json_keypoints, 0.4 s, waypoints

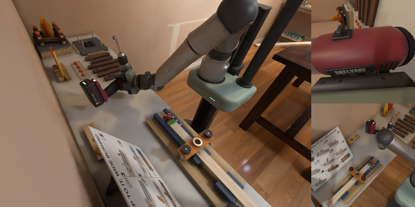R 533 -203 102, 51 -80 -32, -14 29 -95, 59. Base. Camera 767 381 588, -46 -52 -71, -80 60 8
{"arm": {"points": [471.6, -107.3, 140.8, 538.8, -214.3, 139.9, 527.6, -191.5, 65.0]}, "base": [0.0, 0.0, 0.000]}

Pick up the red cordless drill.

{"arm": {"points": [463.0, -87.1, 203.8, 531.2, -180.1, 155.8, 522.1, -134.2, 104.3]}, "base": [0.0, 0.2, 0.000]}
